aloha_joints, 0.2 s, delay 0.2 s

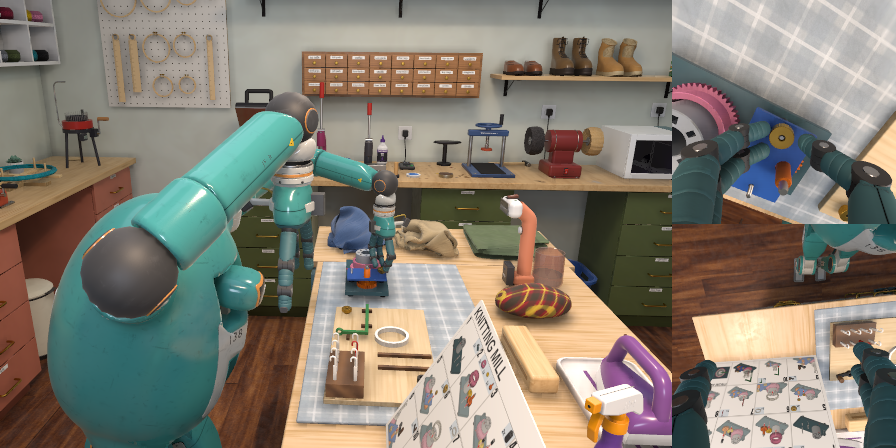R joints 118 88 -59 117 130 -112 -23, 307 -257 1218, 0 0 -100, 0 100 0, 126, tips 0 -75 146, 12 74 147, -12 74 147. L joints 86 95 -78 100 -78 80 -39, 439 442 967, 1 0 -100, 47 -88 1, 26, tips 0 22 145, 12 -21 147, -12 -21 146. Torso joints 468. Base. Camera 435 -989 1540, -9 95 -30, 100 9 1
[1.492, 1.659, -1.355, 1.740, -1.368, 1.393, -0.677, 0.21, 0.000, 0.022, 0.145, 0.012, -0.021, 0.147, -0.012, -0.021, 0.146, 2.067, 1.539, -1.024, 2.045, 2.270, -1.955, -0.407, 1.00, 0.000, -0.075, 0.146, 0.012, 0.074, 0.147, -0.012, 0.074, 0.147, 0.468, 0.000, 0.000, 0.000]

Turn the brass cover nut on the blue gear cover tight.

[1.530, 1.652, -1.421, 1.730, -1.363, 1.369, 0.184, 0.21, 0.000, 0.021, 0.145, 0.012, -0.019, 0.147, -0.012, -0.020, 0.146, 2.068, 1.539, -1.024, 2.045, 2.270, -1.955, -0.407, 1.00, 0.000, -0.075, 0.146, 0.012, 0.074, 0.147, -0.012, 0.074, 0.147, 0.468, 0.000, 0.000, 0.000]
